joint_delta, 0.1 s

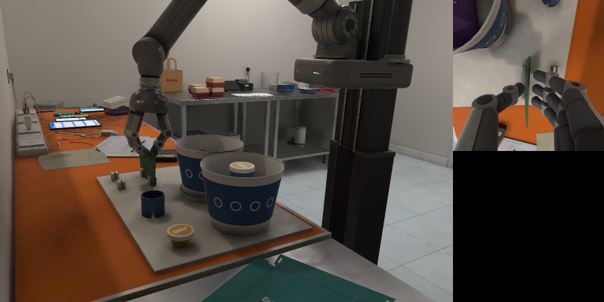R joints -13 55 -16 90 21 42 -44, 679 52 113, 7 10 -99, 97 21 9, 14, tips 0 -19 175, 30 18 178, 0 18 178, -30 18 178. Torso joints 945. Base. Camera 759 1104 398, -28 -92 -27, -96 29 3

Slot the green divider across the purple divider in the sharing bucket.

R502503502499502496500490t500505498i500498499m500497499r500498499 B500500500
